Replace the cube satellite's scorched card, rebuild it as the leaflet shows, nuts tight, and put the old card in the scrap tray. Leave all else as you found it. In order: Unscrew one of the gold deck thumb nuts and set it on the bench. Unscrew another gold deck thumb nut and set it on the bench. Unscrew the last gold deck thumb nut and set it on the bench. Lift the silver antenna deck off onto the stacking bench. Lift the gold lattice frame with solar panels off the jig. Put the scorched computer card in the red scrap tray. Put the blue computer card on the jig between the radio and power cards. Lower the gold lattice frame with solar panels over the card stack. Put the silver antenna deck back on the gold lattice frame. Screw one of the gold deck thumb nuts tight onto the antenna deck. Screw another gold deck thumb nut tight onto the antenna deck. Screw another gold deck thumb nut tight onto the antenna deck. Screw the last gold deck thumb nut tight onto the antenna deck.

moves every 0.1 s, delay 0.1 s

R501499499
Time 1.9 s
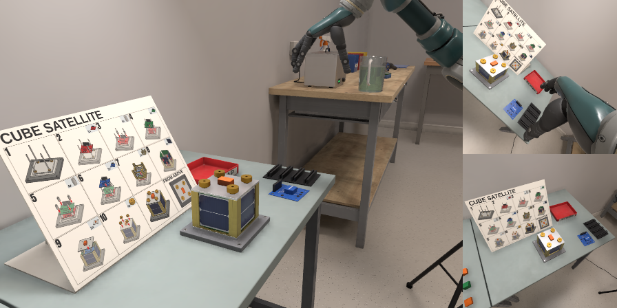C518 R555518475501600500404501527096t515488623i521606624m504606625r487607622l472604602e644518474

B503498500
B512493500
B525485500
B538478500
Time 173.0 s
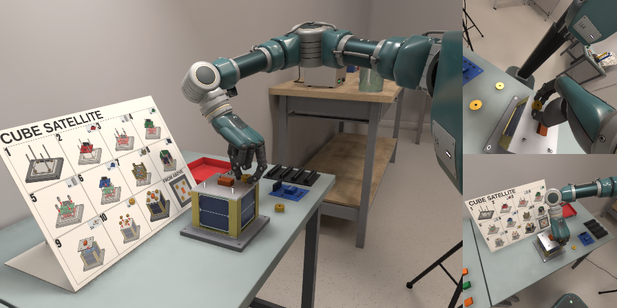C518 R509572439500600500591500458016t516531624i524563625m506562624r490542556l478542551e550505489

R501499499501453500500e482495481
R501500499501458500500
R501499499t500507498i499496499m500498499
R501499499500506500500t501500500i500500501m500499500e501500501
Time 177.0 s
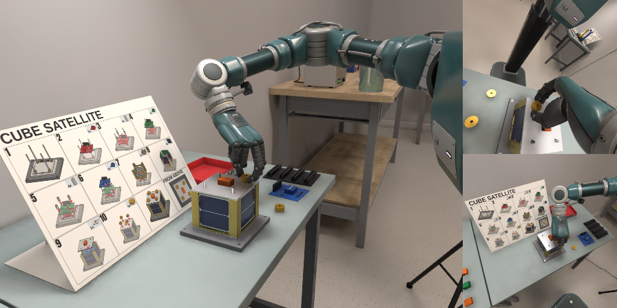C518 R509571439500600501561500420022t517528624i523566625m507566625r490541557l478540552e559505495

R501500500500554501500e544498521
R501501499500546501500t499500500i501501500r500500502l501500502
R501501499499534501500t498504500i501500500m500496500r500499509l501499507e528496510
R501502498499522501500l501499507
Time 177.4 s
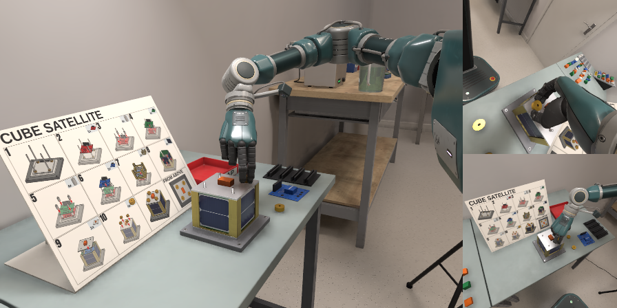C518 R510571439501600501490501400022t517528624i523566625m507566625r490541558l478540553e576504504

R501500498500511501500t499501500m500496500
R501500498500504500500t500503499i500498499m500500499r500501501l500500501
R501500499t501508498i499496499m499499499r500501498l500500498
Rr500500497l501500497
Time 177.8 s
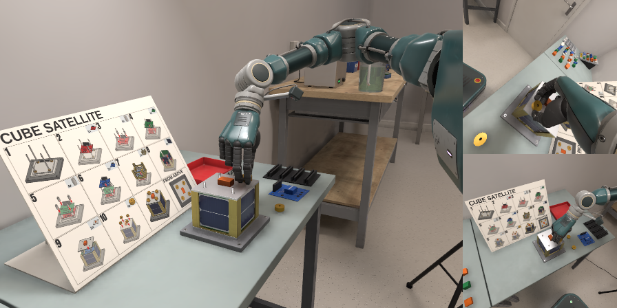C518 R510572439500600500470500405020t515529624i524565625m507563625r490540566l479539560e581503505

Rt502509498i499497500m500497499r500500497
R501500498500498500500t502509498i500496499r500500497l501501497
R501500498501487500500i500495499m500496499r500500497
R501500498501473500500r500500497l500500498
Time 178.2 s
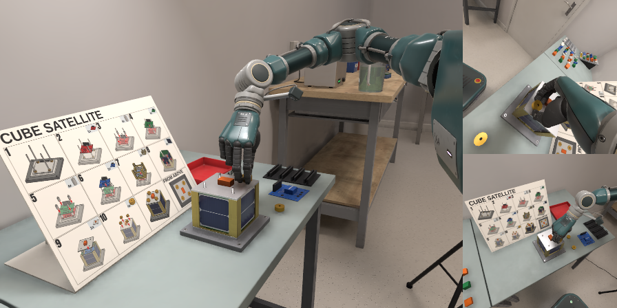C518 R510572439500600500470500404018t515531624i523564625m506563625r490540562l479539556e581503505

R501500498501461500500r500500497l500500498e470505489
R501500498500454500500t501511497i499495499l500500498
R501500498500451500500t501512496i499494498r500501498l500501498e461501481
R501500498500450500500t501514496i499493498m500496498
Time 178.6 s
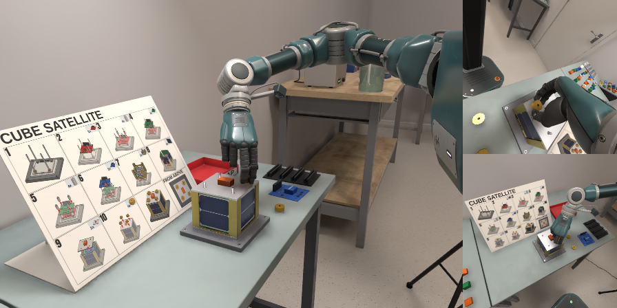C518 R509572439500600500518500402017t516531624i524564625m506562625r490540559l479540553e570505501

R501499498501450500500r499501498l500501499
R501500498501450500500l500501499e464500475
R501499498501451500500r500501499
R501499498501451500500e471496475
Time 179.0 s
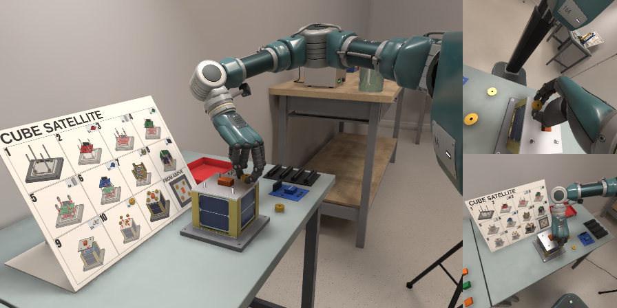C518 R509572439500600499577500436016t516531624i524563625m506561624r490541557l478541552e555505492

R501500498501450500500
R501499499501451500500m500497499r499501499e479496479
R502499499501455501500
R501499499501464501500t500510497i499495498e490494488
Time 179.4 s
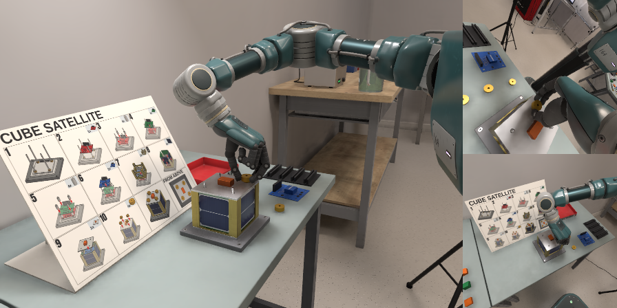C518 R509572438501600499600499499016t516531624i524564625m506562624r490542556l478541551e545504483

R501499499501491500500t500503499i500498499m500499499r501500500
R501499499501520500500t500499500i500501500m500501500
R501498500500543500500t500499500i500501500m500501500e512505514
R500498500500554500500t500499500i500502500m500502500
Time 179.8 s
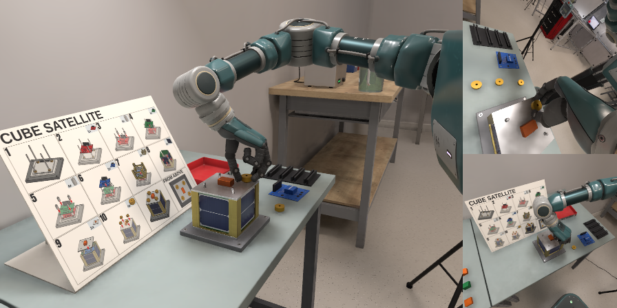C518 R509572438500600500599500516019t516530624i524564625m506562624r491542556l478541551e543503482

R500498500500558500500t501499500i500502500m500502500e525503524
R501499500500559500500
R501499500500560500500e539502530
R501499500500560500500
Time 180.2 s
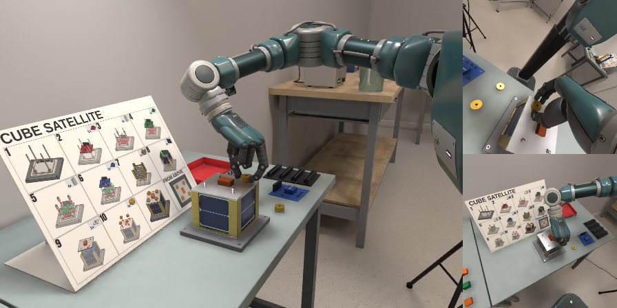C518 R509571439500600500583500444023t516528624i524567625m506565624r491542556l478541551e553505491

R501499500500560501500i500499500e546499527
R501499500499558501500r500499502l500499501
R501500499499551501500e542494518
R500501499499542501500t499503500i500498500m500499501r499498510l501498508
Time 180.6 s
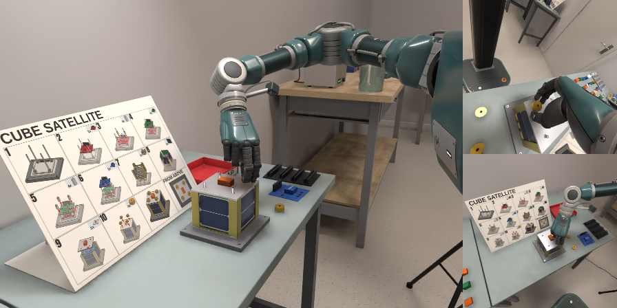C518 R510571439501600501515501401023t516527624i524566625m506565624r491542557l478541551e571505501

R500501498499528501500t499505500i500496500m500501501
R501501499499514501500t499505500i500496500
R500501499500494500500t499501500i499500500m500499500l500500502
R500501499501476500500t500505498i499499499m500496499r500500499l500501500
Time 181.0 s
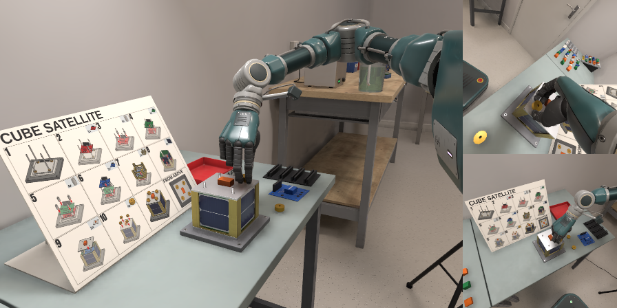C518 R510572439500600500473500404019t515530625i524564625m506566625r490540566l479539559e580503505

R500501498501461500500t501509497i499496498m500494498r500500497l500500498e470505489
R500500498500454500500t501514496i499493498m500494498
R500499498500451500500r500500497l501500497e462502482
R501499498500450500500r500500497
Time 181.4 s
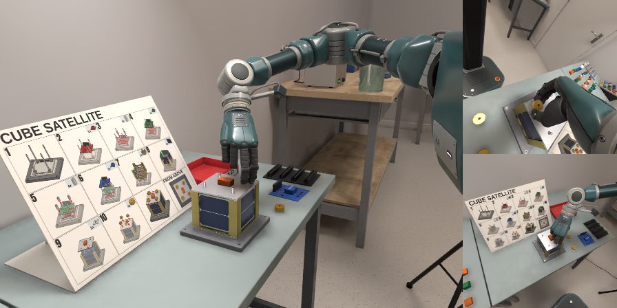C518 R510572439500600500518500402017t517531624i524563625m506564625r490540564l479539558e570505501

R501499497501450500500r500500497l501501498e460499475
R501499497501450500500r500500497l500500498
R501499497501450500500e467497474
R501499497501450500500t499513496r500501497l500500498
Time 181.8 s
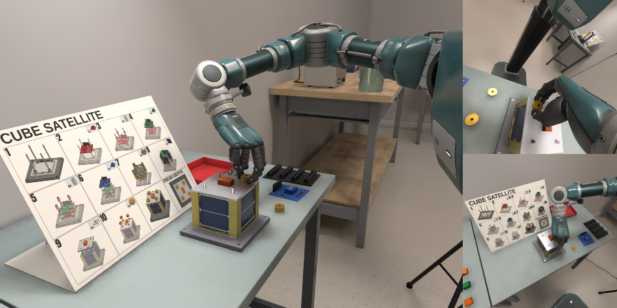C518 R509572439500600500576500436017t517531624i523563625m506563625r490540561l479540555e555505492

R501499497501450500500e474497476
R501499498501451500500
R502499498501455500500t498513496r500501498l500501498e484493482
R502499498501463500500t499510497i499496499m500496499r500501499l500501499
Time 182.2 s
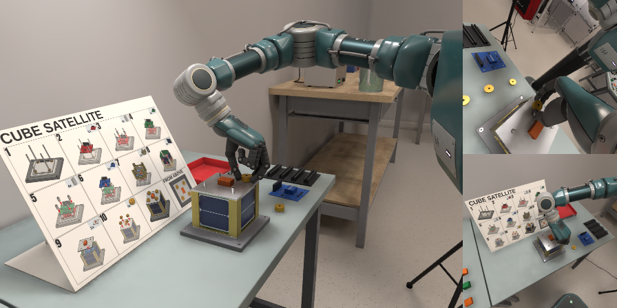C518 R509572439500600500600500499017t517531624i524563625m506563625r490541558l479540553e545504484

R501498498501490500500t500503499i500499500m500499500r500500501l500500501
R501498498500519500500t500499500i500501500m500501500r500499501
R501498499500543500500i500501500m500501500e512505514
R501498500500554500500t500499500i500501500m500502500
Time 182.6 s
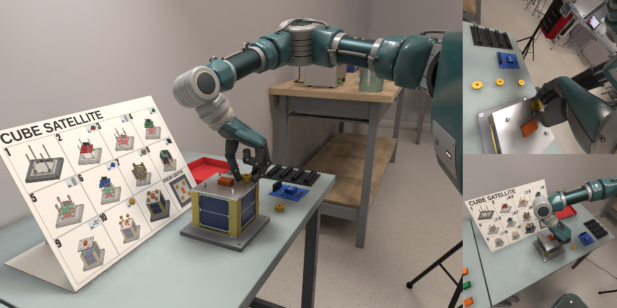C518 R509572438500600500599500516019t517530624i524565625m506564626r490541558l478540553e543503482

R501498500500558500500t500499500i500501500m500502500e526503525
R501499501500559500500
R501499500500559500500i500499500e538500529
R501499500499559500500t500499500i500499500
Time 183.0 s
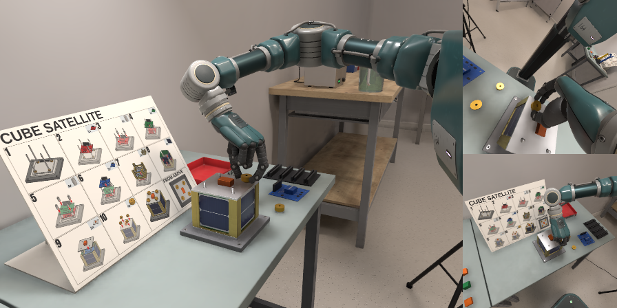C518 R509571439500600501582500443023t516528625i524566625m506566625r490540558l478540553e553505491

R501499500499559501500r500500502l500500502e548498528
R501500500499558501500i500501500
R501500499500551501500t499500500l501499502
R501501499499542500500t499503500i500497500m500497500r500500506l501499505e532497512
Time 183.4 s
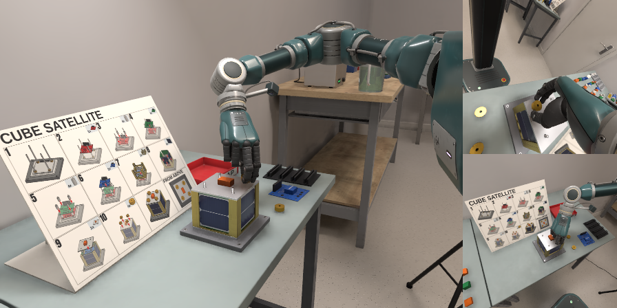C518 R510571439500600500515500401023t516527625i524565625m506566625r490540560l478540555e571504501

R501501498499528501500t499506500i500495500m500495500
R501501499499516501500i500495500m500495500
R501501499500507501500t500505498i499499499m500499499
Rt502510497i499497499m500497498r500500498l500500498
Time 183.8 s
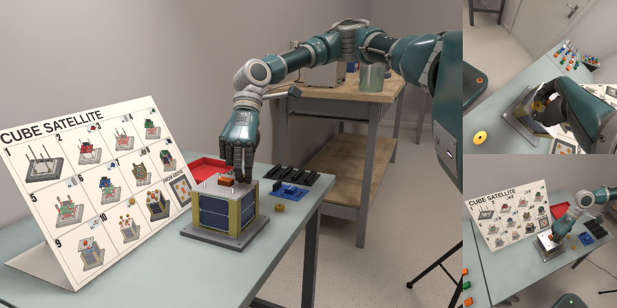C518 R510572439500600500472500404019t515529625i524563626m506563626r490540565l479539559e580503505

Rt502515495i499495498m500495497r500500497
Rt503514496i499494498l501500497
Ri499493498m499494498r500500497
R501500498500493500500r500500497l501501497
